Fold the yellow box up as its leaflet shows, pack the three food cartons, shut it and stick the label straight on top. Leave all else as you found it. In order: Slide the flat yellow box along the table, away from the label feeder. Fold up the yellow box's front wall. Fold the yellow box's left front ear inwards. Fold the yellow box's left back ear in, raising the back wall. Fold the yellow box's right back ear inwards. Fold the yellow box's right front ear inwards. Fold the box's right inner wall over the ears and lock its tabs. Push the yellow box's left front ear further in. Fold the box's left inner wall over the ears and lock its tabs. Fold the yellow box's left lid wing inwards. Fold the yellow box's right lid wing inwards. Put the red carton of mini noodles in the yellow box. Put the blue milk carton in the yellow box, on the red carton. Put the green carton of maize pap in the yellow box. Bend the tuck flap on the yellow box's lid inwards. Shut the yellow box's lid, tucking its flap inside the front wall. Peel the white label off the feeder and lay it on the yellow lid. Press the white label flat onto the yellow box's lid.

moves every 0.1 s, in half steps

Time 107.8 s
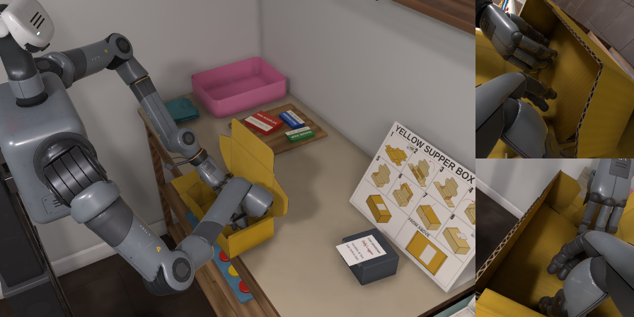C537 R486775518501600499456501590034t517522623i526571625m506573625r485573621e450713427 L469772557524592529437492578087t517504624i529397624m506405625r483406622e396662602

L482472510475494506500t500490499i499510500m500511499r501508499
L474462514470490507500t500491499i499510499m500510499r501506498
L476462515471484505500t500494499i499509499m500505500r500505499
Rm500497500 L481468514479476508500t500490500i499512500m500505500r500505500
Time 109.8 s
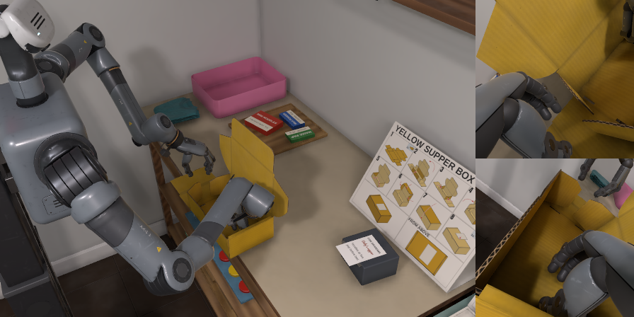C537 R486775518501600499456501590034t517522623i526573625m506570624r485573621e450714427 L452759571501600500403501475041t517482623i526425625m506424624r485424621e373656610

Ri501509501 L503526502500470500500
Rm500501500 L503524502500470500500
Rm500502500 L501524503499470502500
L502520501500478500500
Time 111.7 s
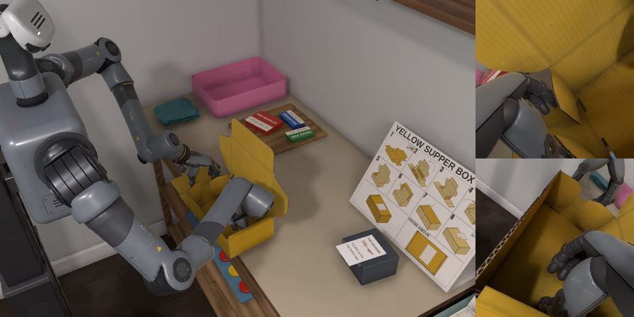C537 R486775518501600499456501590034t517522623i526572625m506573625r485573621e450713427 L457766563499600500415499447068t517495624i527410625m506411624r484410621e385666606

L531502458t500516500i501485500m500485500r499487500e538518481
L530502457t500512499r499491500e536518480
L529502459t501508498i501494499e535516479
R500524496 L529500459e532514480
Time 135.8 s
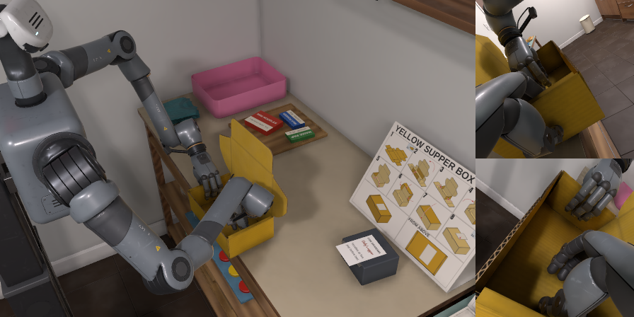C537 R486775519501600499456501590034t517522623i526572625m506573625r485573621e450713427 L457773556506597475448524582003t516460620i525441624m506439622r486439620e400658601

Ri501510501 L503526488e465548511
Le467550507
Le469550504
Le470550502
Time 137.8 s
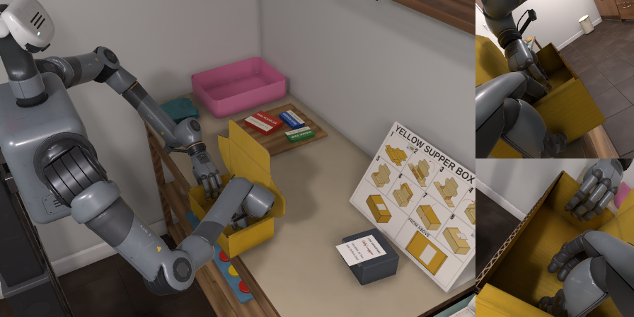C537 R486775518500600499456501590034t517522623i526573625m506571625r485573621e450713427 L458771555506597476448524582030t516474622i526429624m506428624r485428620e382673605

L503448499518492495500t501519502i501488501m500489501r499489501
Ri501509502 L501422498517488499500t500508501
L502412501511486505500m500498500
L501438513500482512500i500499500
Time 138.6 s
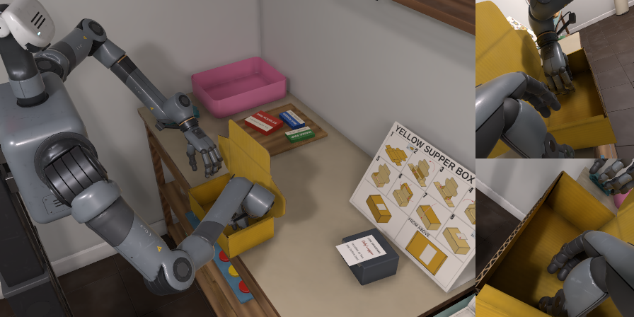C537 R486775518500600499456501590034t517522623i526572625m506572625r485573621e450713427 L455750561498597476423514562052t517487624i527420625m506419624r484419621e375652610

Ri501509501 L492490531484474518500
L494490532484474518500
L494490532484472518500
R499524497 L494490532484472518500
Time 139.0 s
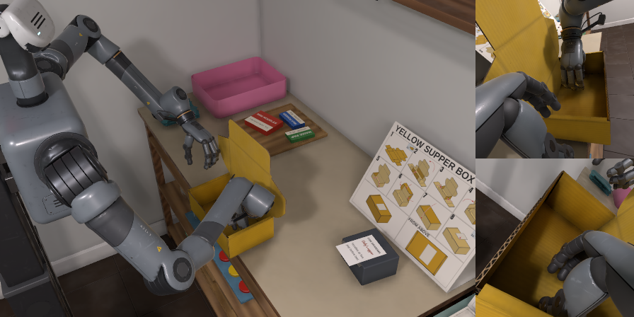C537 R486775518500600499456501590035t517522623i526573625m506572625r485573621e450713427 L453747567492593465411509546052t517487624i527420625m506419624r484419621e371649611

L493490529484472518500
Ri501508500 L493490529485472516500
L494492532485472516500
L507500540484472511500
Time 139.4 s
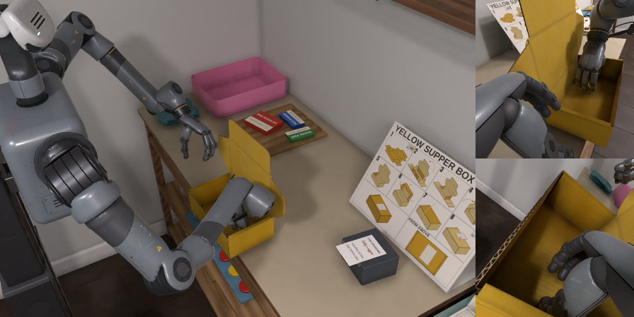C537 R486775518501600499456501590035t517522623i526573624m506572624r485573621e450713427 L451744574490586450402501522052t517487624i527420625m506419624r484419621e368647611

L520510546481472504500
Ri501507502 L525516549480470502500
Rm500500501 L524518551483470501500
R499524494t500503500i500503501 L525518549483470501500
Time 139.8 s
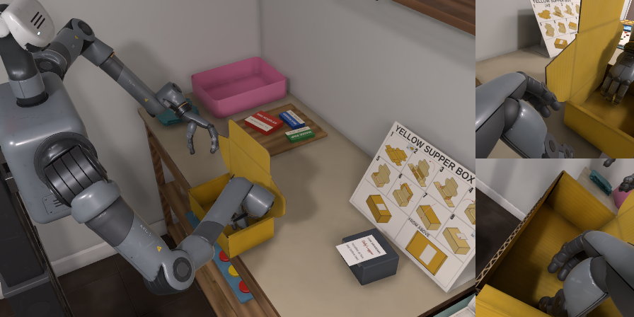C537 R486775518501600499456501590034t517522623i526573624m506572624r485573621e450713427 L456747584501578437400501499052t517487624i527420625m506419624r484419621e366652611

Rt500499500i500501500 L526516545481470500500
R500524496t500499500i500501501 L528514530484472499500
Ri500501501 L531512508488478500500
Rm500502501 L530508467497488501500
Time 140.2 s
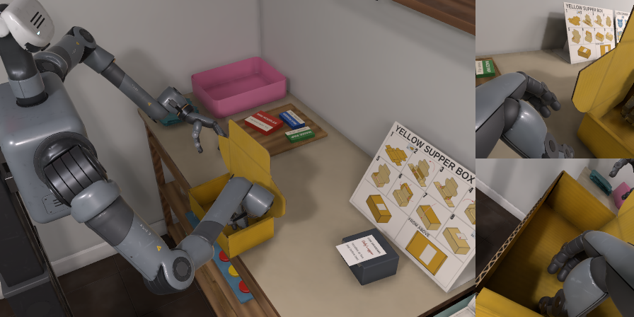C537 R486775519501600499456501590033t517522623i526571624m506570624r485573621e450713427 L461748589513571430402500482052t517487624i527420625m506419624r484419621e366658611

L520504435506496499500
Ri500503502m500503501 L489502431519498496500
L459504441530498493500
Rm500503501 L458502443533500493500
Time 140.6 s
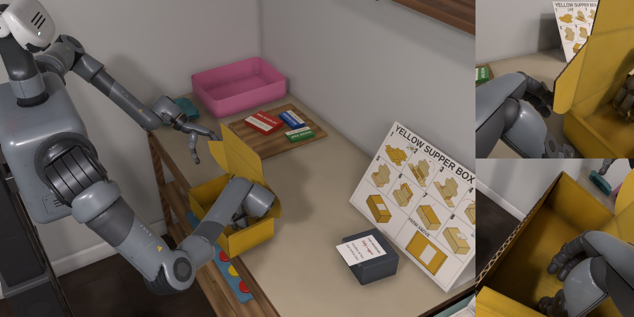C537 R486775519500600499456501590033t517521623i526571625m506572624r485573621e450713427 L458749574517580443402507480053t517487624i527417625m506419624r484419621e355664610

Rm500503501 L474500441535500494500
Ri500504501 L497496438534496491500
L512492437533494490500e470580465
Ri500505501 L525492438529490488500i500503499e490584460
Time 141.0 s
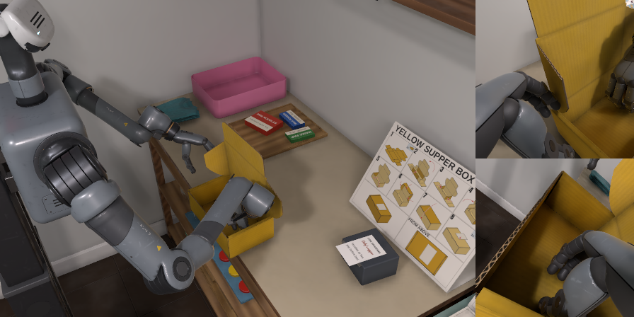C537 R486775519501600499456501590034t517521623i526571625m506573625r485573621e450713427 L457748562525591467404518479052t517487624i527419625m506419624r484419621e342680603

L538496444527486484500e502598449
Ri500505501 L550500456523482482500e514602440
L560502465522480481500e529594436
L566506475521480482500i500498501
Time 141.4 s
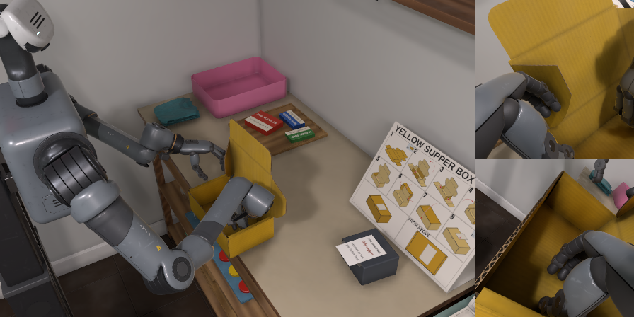C537 R486775519501600499456501590034t517521623i526571625m506573625r485573621e450713427 L468747555540591488411535469050t517487624i526422624m506419624r484419621e345701591

Ri501506501 L565510484521482485500i500497501
L561514494519484489500
Rm500501501 L554516497515488488500
L537512498509494494500m500497501
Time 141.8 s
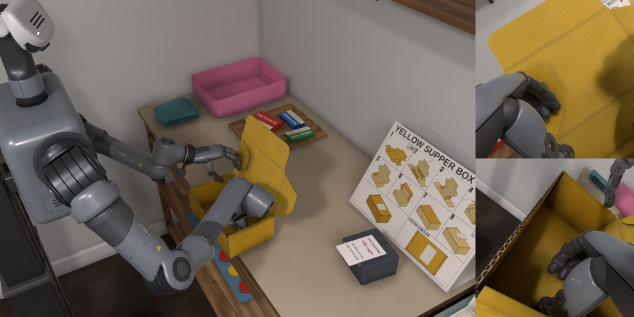C537 R486775519501600499456501590035t517521623i526572625m506573625r485573621e450713427 L479749555548587505419547464051t517487624i527419625m506422624r484419621e353712580

L513504499501500498500m500496501
Rm500500501 L481496497491510506500m500495501
L453490496483520513500e461454554
L441490503478524517500m500496500
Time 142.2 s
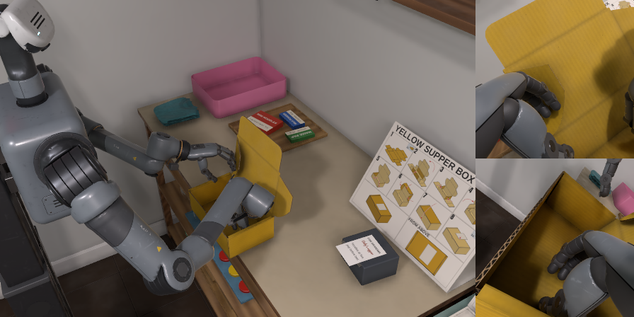C537 R486775519501600499456501590035t517521623i526572625m506573625r485573621e450713427 L471747554543590494414539468052t517487624i527419625m506418625r484419621e349709584

L443496511475522517500
R500524493i501506501 L451502521477522518500m500500499
Rm500500501 L456506531477522518500m500502500
L466506542475518517500m500502500
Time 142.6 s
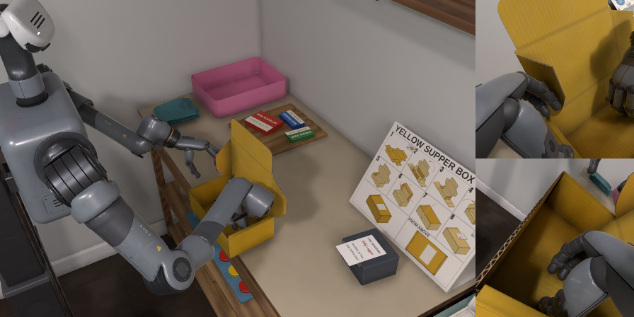C537 R486775519501600499456501590035t517521623i526572624m506573625r485573621e450713427 L459748559529592472405523477052t517487624i527419625m506418625r484419621e342692597

Rm500499501 L474506552473516516500
Ri501507502 L477508559471512512500
L480510558471506508500
L490506538481502504500
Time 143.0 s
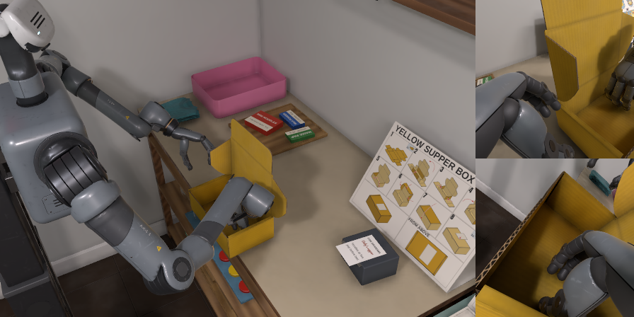C537 R486775519501600499456501590034t517521623i526571625m506573625r485573621e450713427 L454749568520586454403512481052t517487624i527419625m506419625r484419621e342673606

hold
Rm500499500
Ri501508501
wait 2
Rm500498500 L503504502
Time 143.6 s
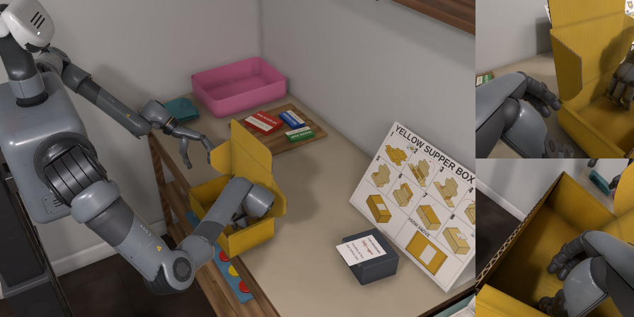C537 R486775519501600499456501590034t517521623i526572625m506573625r485573621e450713427 L453749570519585451403511481052t517487624i527419625m506419625r484419621e343671607

L502504501
hold
Ri501508500
hold
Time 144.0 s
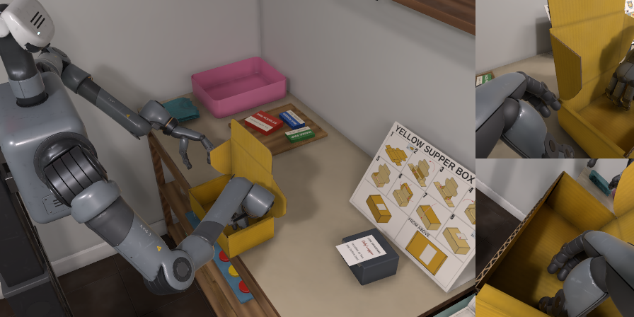C537 R486775519501600499456501590034t517521623i526572624m506572625r485573621e450713427 L453749570519585451403511481052t517487624i527419625m506419625r484419621e343671607

hold
R501496498t500494500i501514500m500505500r500505500 L492500490510496511500t500495500i500505500m500505500r500505500
R503466499t500491500i502519500m500510500r499509500 L481500481520494520500
R503430499500510500500i501511500 L477496476525496523500t500495500i500505500m500505500r500505500e507480507
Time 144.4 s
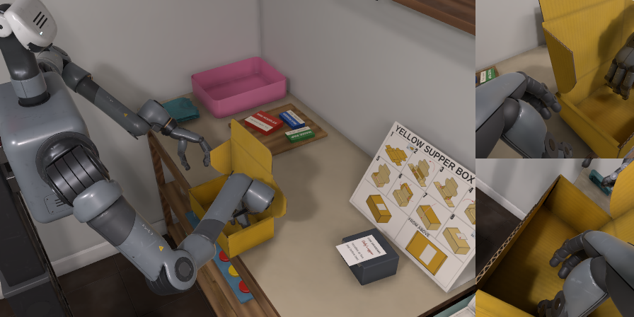C537 R486770519501600498457503590051t517515623i527587624m506579624r485579621e451713426 L450749568512591460402503479044t517483624i526423625m506423625r485424621e342670607

R500410488502518501500i500498500m500505500 L474496474527496522500t500496500i500505500m500505500r500505500e516482508
R498406480503524502500i499493500 L472496473527496522500t500496500m500504500
R502412475504528505500i499493500 L473498476525494523500m500501500
R512444467502530511500 L476498475525496523500t501488498i499508499m500504499
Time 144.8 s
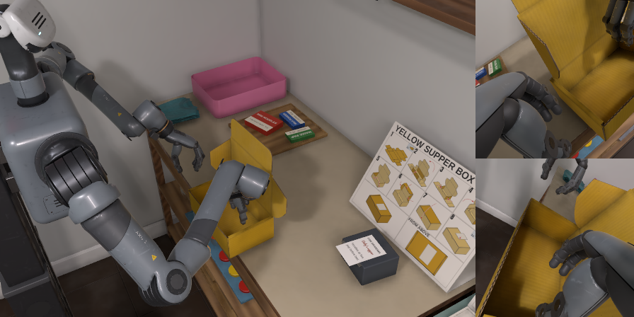C537 R487751514498600501475499597053t517512623i527582624m506582624r484581620e449712418 L444749563497598479404491474036t517479624i526428625m506427625r485428621e346668608

R521474459501530517500 L477500476524496522500t500498500i500502500m500501500
R525488457503530518500 L487500487515498514500t500501500i500499500
R525490457503532518500 L496500495
R522490457503532518500
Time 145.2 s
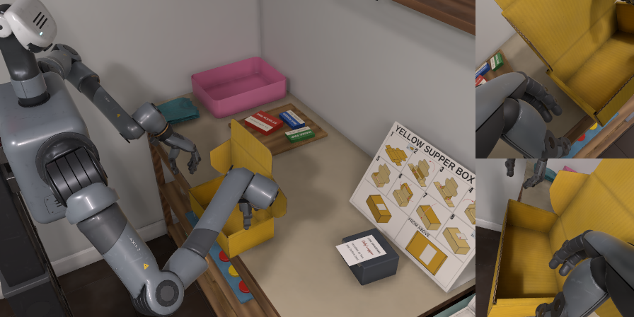C537 R492747504485599504499496600052t517512623i527581624m506582624r484581620e445711412 L441749561489599488405486472033t517478623i526428625m506428625r485428621e350670608

R521488456503532518500 L502500494500498500500
R523488456501532517500 L522504462503492502500
R525490454501530517500e481502485 L546508425508486503500
R526492455503530518500 L556508408510484504500
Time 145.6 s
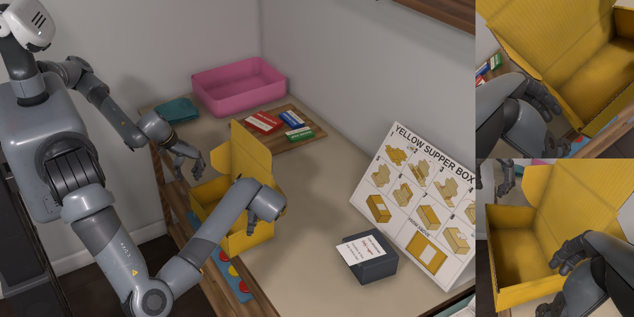C537 R496745495473596511524496597052t517512623i527581624m506582624r484581620e441711407 L447750550488599490408485465034t517478623i526428625m506428625r485428621e359680606

R526492455502532520500 L560508410510482504500e607580452
R523490453502532520500 L567508431508484498500e599558449
R524490458503530518500 L576508456507486493500e584540449
R543498477506526520500 L588508478508486488500e572528454
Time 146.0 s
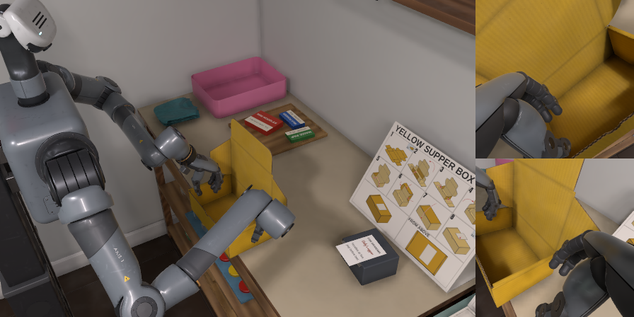C537 R502743486463590521546499589052t517512623i527581624m506582624r484581620e437711404 L463751537491599495412490453034t517478623i526428625m506428625r485428621e381694595

R565508499511520524500 L591514494509486487500e563518457
R581516511515518524500 L563548502e536520466
R586520517517518525500 L528584504500498496500e507524474
R584518520519516526500 L507598504e494528475
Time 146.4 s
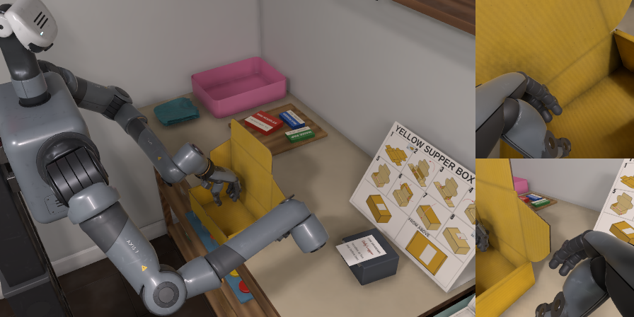C537 R520746489449578537558500581052t517512623i527581624m506582624r484581620e447710413 L475764537496600498415495448034t517478623i526428625m506428625r485428621e390698587

R578514519518516523500 L500594504e493526477
R547510511510510514500 L496570502e495520482
L497542501e496512491
R500500500 L497518501
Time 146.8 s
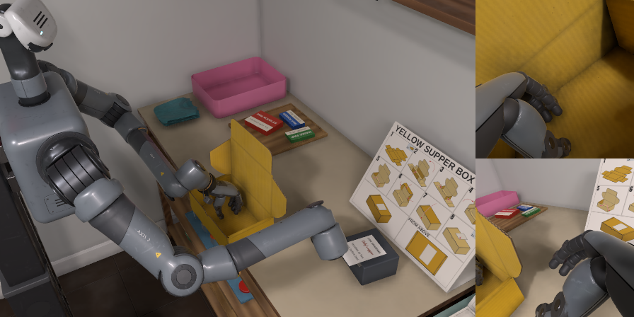C537 R528747492444570545562500578052t517512623i527581624m506582624r484581620e457707422 L476776537497600498415497448033t517478623i526430624m506428624r485428621e389703583

hold
hold
Li500499500
hold
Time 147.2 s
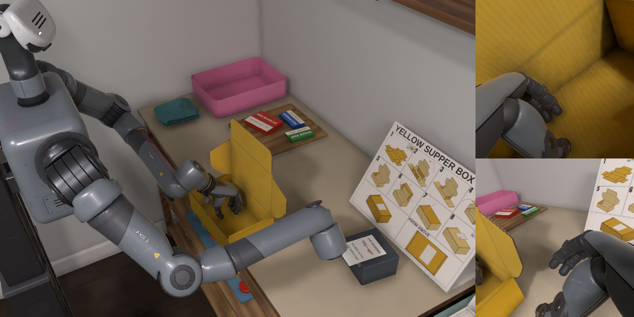C537 R528747492445570545563500578052t517512623i527581624m506582624r484581620e456707422 L475776537498600498415497448033t517478623i526429624m506428624r485428621e389703583

L497508501
R498500499
R497498498
R498498496 Lm500499500
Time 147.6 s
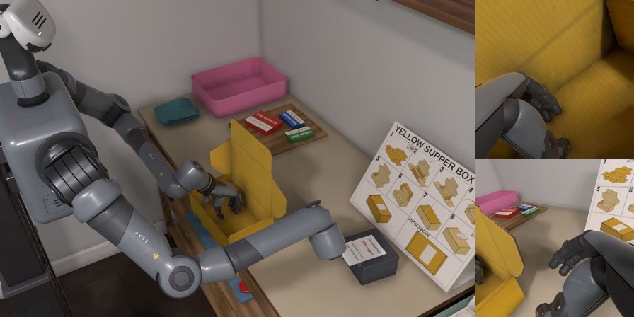C537 R527747491445570545563500578052t517512623i527581624m506582624r484581620e456708422 L475776537498600498415497448034t517478623i526428624m506428624r485428621e389703583

Li500498501
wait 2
L497510501
R502500501 L497514501
L497518501i500497501
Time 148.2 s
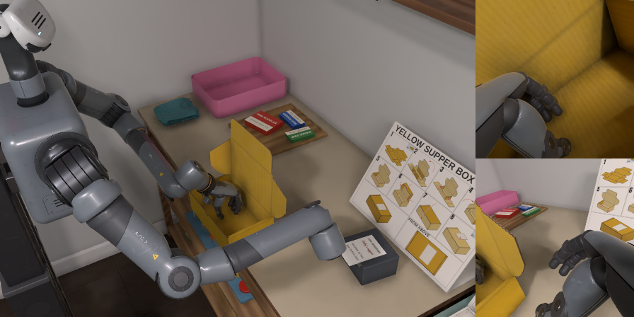C537 R527746491445570545563500578052t517512623i527581624m506582624r484581620e456708421 L476776537498600498415498448033t517478623i526429624m506427624r485428621e389703583

L496520500
L496522500
Li500495501
Lm500500501
L496524500i501494501
hold
Li501493501
Li501492501
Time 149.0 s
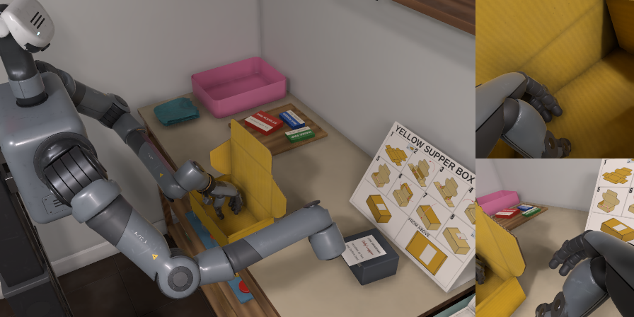C537 R527746491445570545563499578052t517512623i527581624m506582624r484581620e456708422 L476776537499600499415498448033t517479623i526430624m506428624r485428621e389703583

R497504505
R475508520
R455510530498502499500 Li501491502
R442506527495502492500
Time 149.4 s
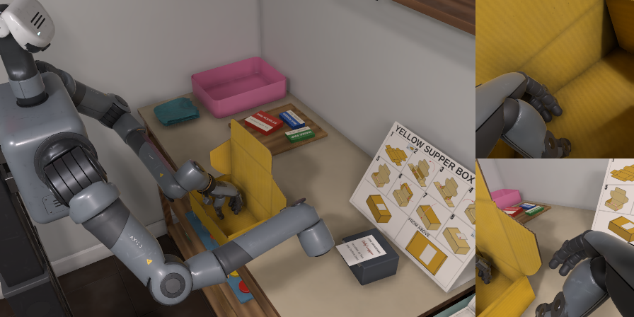C537 R519747495446572544563500577052t517512623i527581624m506582624r484581620e451711420 L476776537499600499415498448033t517479623i526430624m506428624r485428621e389703583

R438502512495500485500 Li501490502
R436502497493500477500 Lt499500501
R438504494491500470500
R440502505492500469500 Li501489501
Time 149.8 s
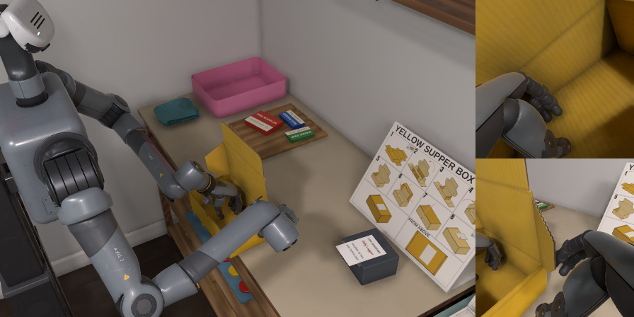C537 R506748494463584540563491577053t517512623i527582624m506582624r484581620e436716411 L476776537499600499415498448033t517478624i526429625m506428625r485428621e389703583

R445498519492502469500 Lt500501500i501489501
R450496534493506470500 Lt500502500
R458494544496508469500 L494524501
R468496553500512469500
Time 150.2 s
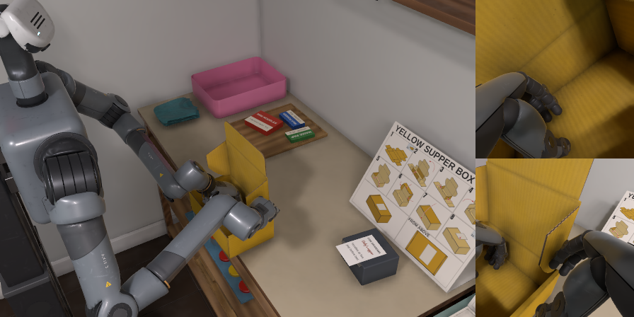C537 R496746501487591538565479573052t517512623i527580624m506582624r484581620e421719408 L476776537499600499415498448033t516478624i526428624m506428624r485428621e389703583

R481498559502514471500 Li501490501
R497500564504518472500
R509504567504518474500i500501501 Lt501503500m500500501
R520510562503518476500e470518566
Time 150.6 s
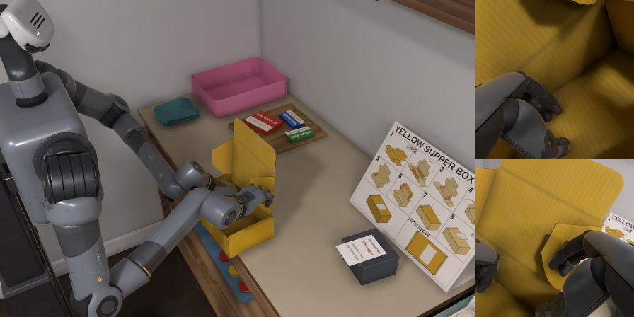C537 R496746514511590541568463563051t517512623i527580625m506580624r484581620e409724419 L476776537499600499414498448034t517478624i526428624m506427625r485428621e389703583

R526514557502516478500i500501500e483512556 Li501490502
R527516550500514481500e494508551 Lt500503500
R525516542501510484500e498506544
R517512525499506490500e501502524 Lt500499500i501492501
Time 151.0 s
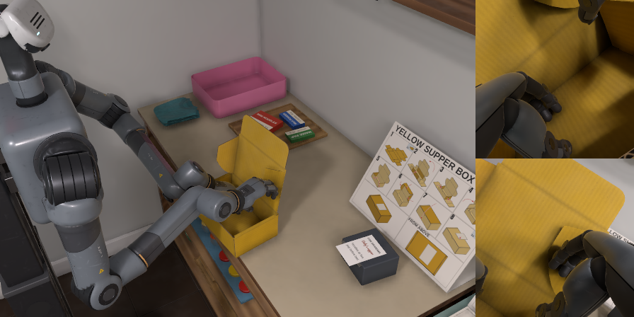C537 R501748523527587541569453555051t517512623i527581625m506579624r484581620e406726430 L476776537500600499414499448040t517481624i526422626m506427625r485428621e389703583

R505504503499500502500m500503501e512498489
R487494473499490513500e535490434 Li500498500m500501500
R476490449498480522500m500503501e547478400 Li500499500m500501500
R478494438496478528500e555466395 Li500500499
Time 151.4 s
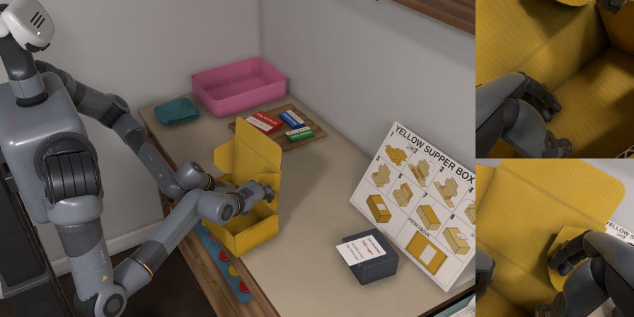C537 R496746516514590542568461562052t517512623i527580625m506582625r484581620e412723419 L476776537500600499414499448038t517479624i526422625m506427625r485428621e389703583

R488498438495478530500m500501500e560458403 Li500501500m500501500
R498504440495480530500i500501500m500499499e564452415 Lt500498500i500502500
R510506443495480530500e568446427 Lt500493499i500506499m500503499
R525506445495482530500 Lt501487498i499509499m500504499
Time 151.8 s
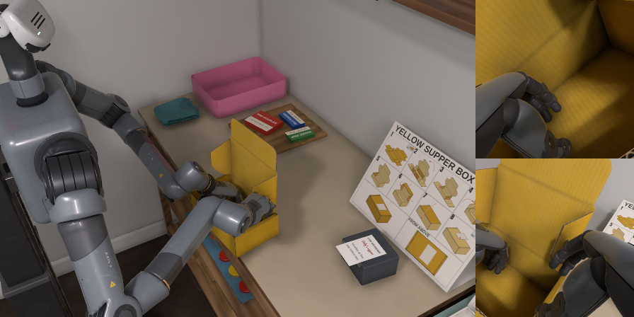C537 R495747502488591539564477573052t517512623i527581625m506581624r484581620e425713400 L476776537500600498414499448036t517478624i526422625m506429624r485428621e389703583

R538506448498486532500 Lt501485497i499511499m500505499
R544508450503490533500 L492526502m500502500
R541504450503496525500 Lt499509501i500504500m500497501
R524490451494504506500 Li500504500m500496501
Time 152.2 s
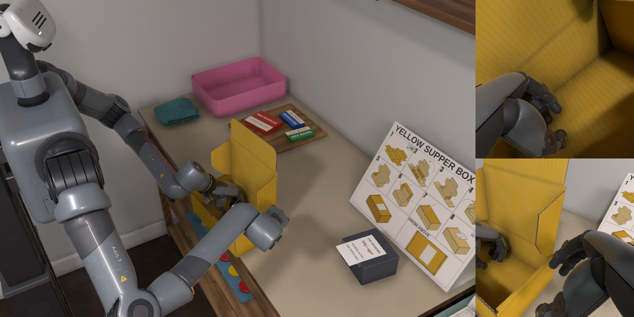C537 R502748493469587538563489577052t517512623i527581625m506581624r484581620e436705395 L477776537500600499415500448022t518467621i526426624m506431624r485428621e389703582

R507480452483508486500
R498476454478510479500 Lt500506501i500505500m500497500
R501474458476510478500 Lt500505501m500497501
R502476459476510478500 L489526502i499507500
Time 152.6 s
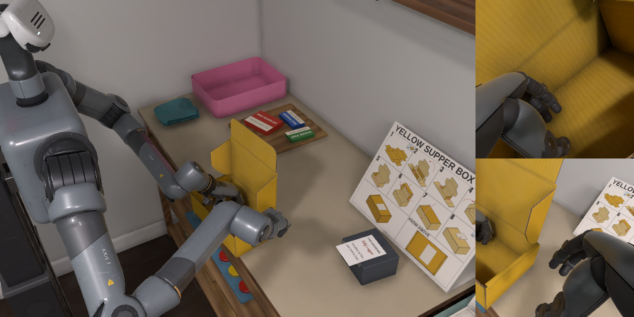C537 R503742481486596525568491573052t517512623i527581625m506581624r484581620e432700387 L477776537500600499415499448034t517477623i526424625m506428624r485428621e389703582

R502480463481508481500 Li499508500
R500490481490504489500 Lt500504501i499508500
R500498496 Lt499504501
Li499509499
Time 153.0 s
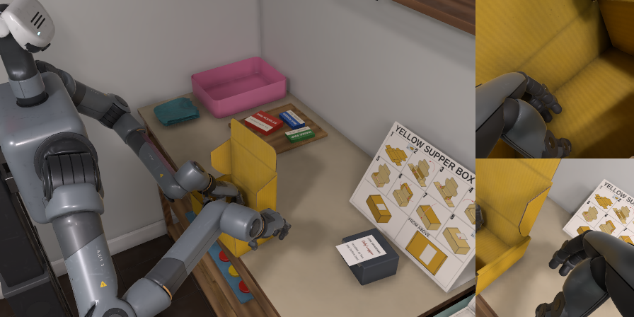C537 R503740476494598519569491571052t517512623i527581625m506581624r484581620e428698384 L477776537500600498415499448036t517479624i526425625m506428625r485428621e389703583

hold
Li499509499
Li499510498
R503502502 Lm500498500
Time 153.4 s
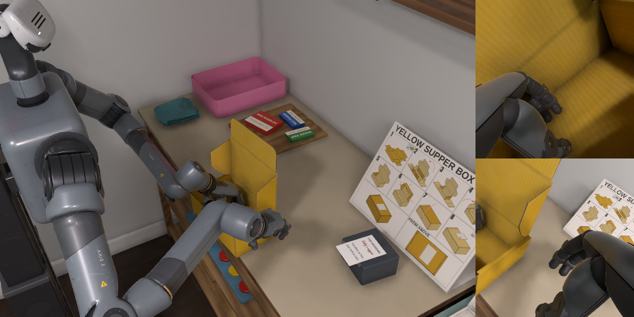C537 R503740476493598519569491572052t517512623i527581625m506581624r484581620e428698384 L477776537500600498415499448035t517479624i526427625m506428625r485428621e389703583

Lt499502500
Li500502500
Li500495501m500501501
Li501493501
R501502503 Li501493501
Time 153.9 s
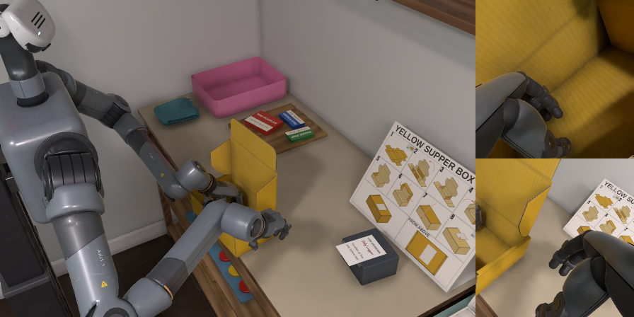C537 R503740476493598519569491572052t517512623i527581625m506581624r484581620e429698385 L476776537498600498414498448031t517478623i525434624m506426624r485428621e389703582

L490514501501498503500i501493501m500502501
L493498500502498501500t499505500i501493501
L502492494505498492500i501494501m500503501
L515488484513496480500t500499500
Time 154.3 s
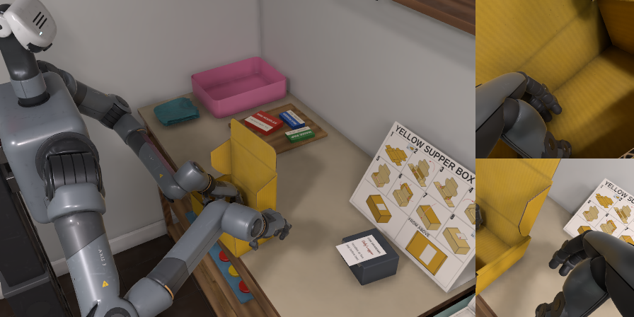C537 R503740477493598519569491572052t517512623i527581625m506581624r484581620e428698385 L476776537499600500415499447038t516481624i526426625m506427625r485428621e389704582

L519490477517494473500t501497500i500501500m500501500
L521492475519494470500i500503500e516514467
L522492476519496470500
L524492477518496471500t500499500
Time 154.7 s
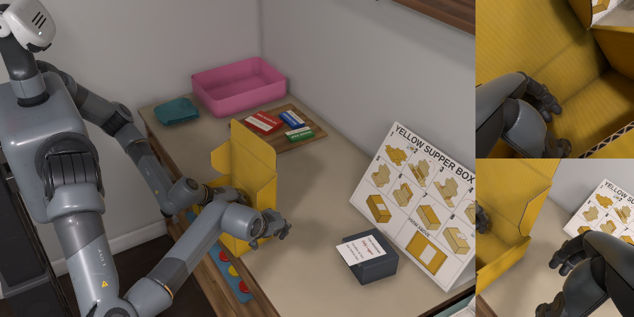C537 R503740477493598519569491572052t517512623i527581625m506581624r484581620e429698385 L482773532522596515420527446035t517479624i526427625m506428625r485428621e392707575

L524496489513496480500
R500500500 L526498507m500499500
L532500520501502498500
L538500522500504500500
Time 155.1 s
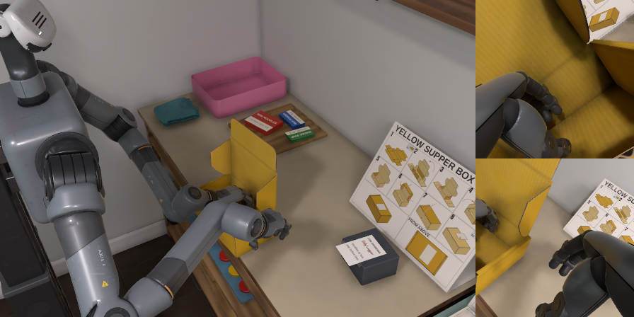C537 R503740477493598519569491572052t517512623i527581625m506581624r484581620e429698385 L488772533531593521424537447035t517479624i526428625m506428625r485428621e395708571

L546500525500504500500e522484502
L552498526500506500500e527480503
L557500527500508500500e526482500
L558500528499508502500e524484496
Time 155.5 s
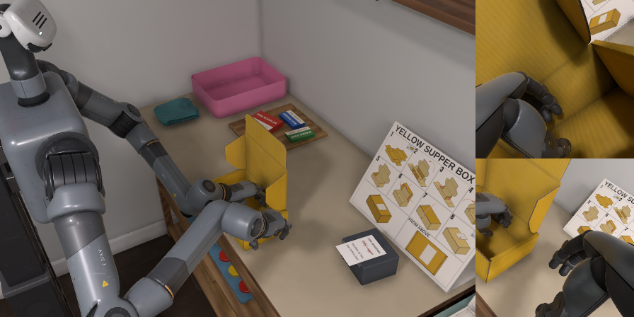C537 R503740477493598519569491572052t517512623i527581625m506581624r484581620e429698385 L500772538531593520422537450035t517479624i526428625m506428625r485428621e401704571

L560498529498508499500e526484493
L561498527498510499500e528482489
L561498527500508500500e528484482
L562498530500504500500e529486476
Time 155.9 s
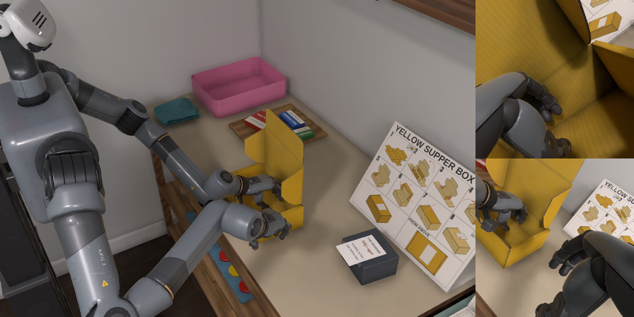C537 R503740477493598519569491572052t517512623i527581625m506581624r484581620e429698385 L513772544532593518419537455035t517479624i526428625m506428625r485428621e407700568

L562500530500504500500e531486470
L560500529500504500500e531486463
L552498526499504497500
L542498520
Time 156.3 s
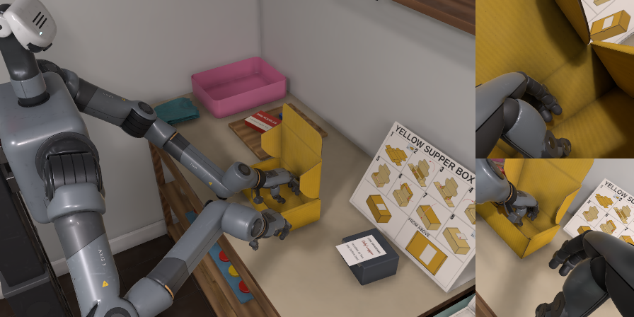C537 R503740477493598519569491572052t517512623i527581625m506581624r484581620e429698385 L527772551533593517417537458035t517479624i526428625m506428625r485428621e414698560

L533500516500500500500
L526498512
L503494502
L476486489
